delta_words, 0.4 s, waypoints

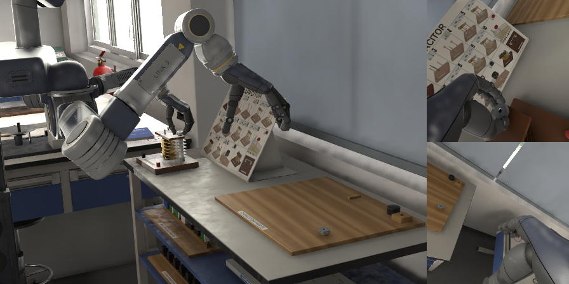R 70 291 1302, 0 100 0, 99 0 14, 96, tips 15 -12 123, 21 106 124, 4 106 125, -13 107 122, -28 104 102. L -145 515 2272, 0 100 0, -98 0 18, 20, tips 17 -29 124, 24 -64 125, 6 -64 125, -10 -43 56, -22 -42 51. Base. Camera 651, -1 24 97, 100 5 0

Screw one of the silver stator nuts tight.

R right 0t500500500 L right 1 ccw 9 open 9t500505500i499495500m500495500r500500500l500500500 B500500500
